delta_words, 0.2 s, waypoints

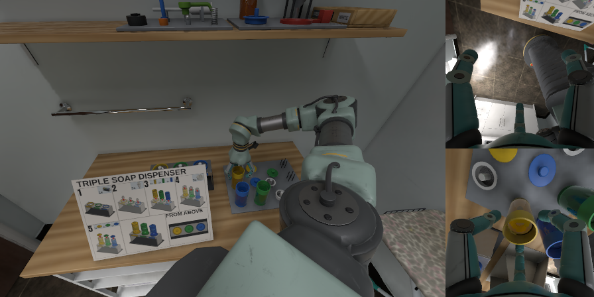R 69 586 501, 0 100 0, 12 0 -99, 71, tips 0 -44 146, 38 22 146, -38 22 147. L -401 209 68, 0 100 0, 65 0 76, 142, tips 0 82 147, 71 -41 147, -71 -41 147. Base. Head -50 41. Camera 692, 0 66 75, 100 0 0

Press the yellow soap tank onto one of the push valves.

R down 2 near 1 tipaway 0t500500500i500500500m500500500 L right 0 tipaway 0 B500500500 E505500
